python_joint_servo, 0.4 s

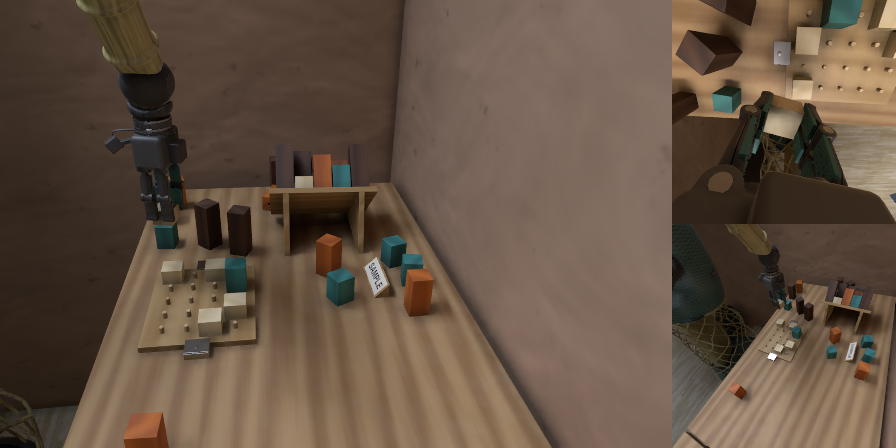R joints 146 19 19 129 -53 -33 94, 567 -170 155, 1 1 -100, -64 -77 -2, 37. Torso joints 654. Base. Camera 335 -1075 591, 50 73 -47, 83 -55 3
arm.servo_j([2.555, 0.338, 0.326, 2.254, -0.922, -0.568, 1.632])
arm.gripper.move(0.037)
torso.move(0.654)
base.move(0.000, 0.000, 0.000)

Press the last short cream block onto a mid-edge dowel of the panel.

arm.servo_j([2.600, 0.483, 0.173, 2.342, -1.119, -0.556, 1.396])
arm.gripper.move(0.000)
